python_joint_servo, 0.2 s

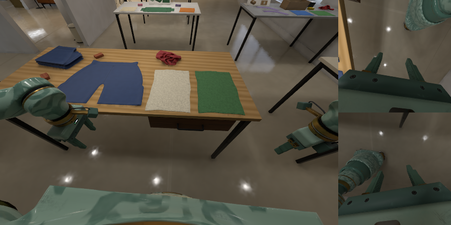R joints 79 90 -88 128 -127 96 -11, 317 -399 1001, 0 0 -100, 35 -94 0, 64. L joints 80 83 -89 137 -131 99 -65, 299 329 1002, -1 0 -100, -100 1 1, 64. Torso joints 391. Base. Camera 122 6 1420, 60 5 -80, 8 -100 0
right.servo_j([1.384, 1.564, -1.531, 2.226, -2.213, 1.670, -0.183])
right.gripper.move(0.064)
left.servo_j([1.401, 1.444, -1.559, 2.399, -2.292, 1.727, -1.141])
left.gripper.move(0.064)
torso.move(0.391)
base.move(0.000, 0.000, 0.000)

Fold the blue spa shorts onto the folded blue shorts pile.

right.servo_j([1.384, 1.562, -1.531, 2.227, -2.215, 1.673, -0.182])
left.servo_j([1.400, 1.446, -1.559, 2.397, -2.290, 1.724, -1.144])
base.move(0.023, 0.048, 0.001)
